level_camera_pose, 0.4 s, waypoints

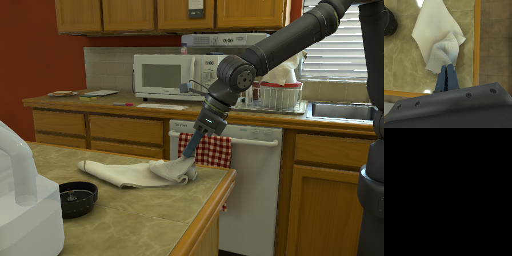R -9 243 737, -50 87 5, 10 0 99, 4. Camera 1223, 0 24 97, 100 0 0
R498561434450587505510500599004

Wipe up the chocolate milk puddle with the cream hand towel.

R501572442450586505510500599000
